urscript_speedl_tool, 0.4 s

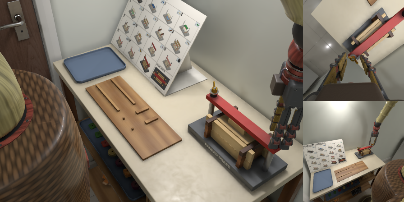R 304 567 537, 0 100 1, 10 -1 100, 48. Camera 732, 0 66 75, 100 0 0

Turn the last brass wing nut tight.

speedl(in_tool([-0.001, -0.002, 0.000, 0.00, 0.00, 0.00]), a=5)
rq_move(236)
